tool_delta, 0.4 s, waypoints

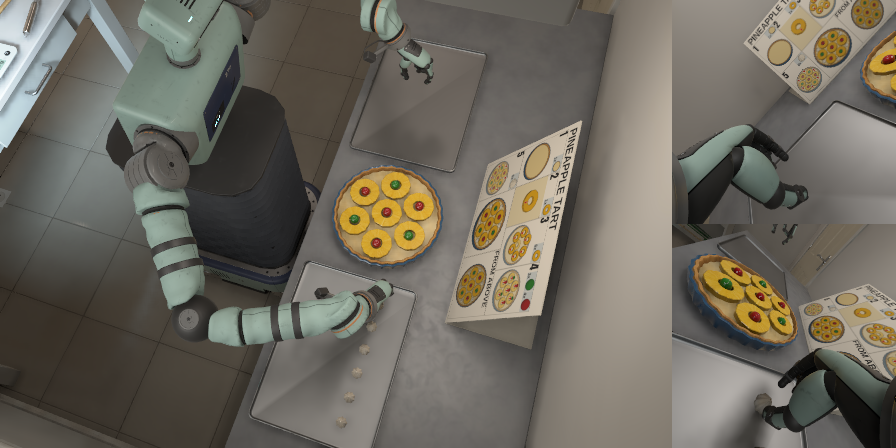R -21 1248 337, 0 100 0, 75 0 66, 17, tips 13 19 104, 13 59 105, 5 37 61. L 89 1158 864, -1 100 0, -95 -1 32, 24, tips 13 -14 105, 13 -65 106, 5 -37 62. Base. Camera 1293, -9 92 39, 100 9 0

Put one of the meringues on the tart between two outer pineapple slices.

R500500502500500500502t500499500i499501500m500500502 L500499501500500500499t501500500i500499500m500500499 B501501500
